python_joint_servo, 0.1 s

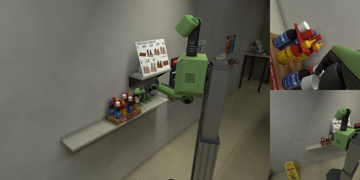R joints -12 23 132 -70 -1, 439 -278 175, 24 -37 -90, 97 17 19, 18, tips 16 24 124, 15 69 125, 7 44 65, -11 42 58. Torso joints 822. Base. Camera 81 1209 844, 23 -91 -36, -97 -25 2
arm.servo_j([-0.202, 0.407, 2.301, -1.228, -0.010])
arm.gripper.move(0.018)
arm.move_thumb(0.016, 0.024, 0.124)
arm.move_index(0.015, 0.069, 0.125)
arm.move_middle(0.007, 0.044, 0.065)
arm.move_ring(-0.011, 0.042, 0.058)
torso.move(0.822)
base.move(0.000, 0.000, 0.000)

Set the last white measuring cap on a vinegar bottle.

arm.servo_j([-0.034, 0.263, 2.280, -1.346, -0.180])
arm.gripper.move(0.003)
arm.move_thumb(0.016, 0.029, 0.123)
arm.move_index(0.016, 0.063, 0.124)
arm.move_ring(-0.011, 0.042, 0.057)
